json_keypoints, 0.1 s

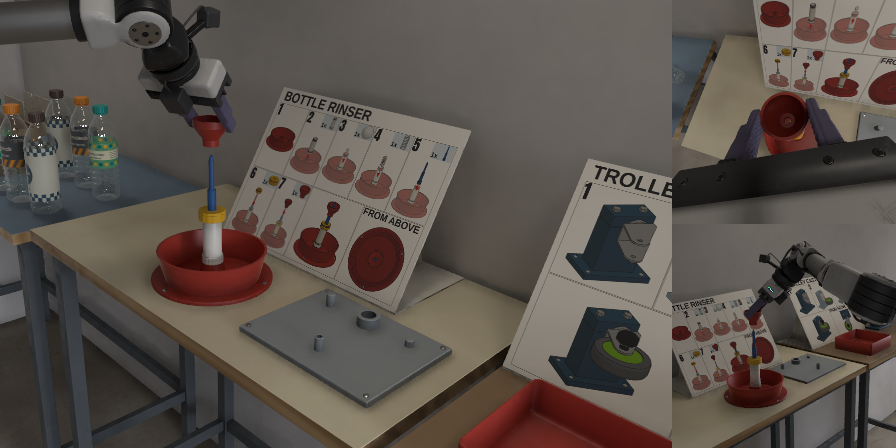R 635 394 1062, 49 49 -72, 71 -71 0, 52. Base. Camera 372 -564 1287, 42 83 -36, 90 -43 5
{"arm": {"points": [575.9, 334.5, 1147.9, 609.5, 419.2, 1062.0, 660.5, 368.3, 1061.9]}, "base": [0.0, 0.0, 0.000]}

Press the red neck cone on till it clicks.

{"arm": {"points": [576.2, 333.1, 1132.9, 613.9, 413.9, 1047.0, 656.9, 370.8, 1046.9]}}
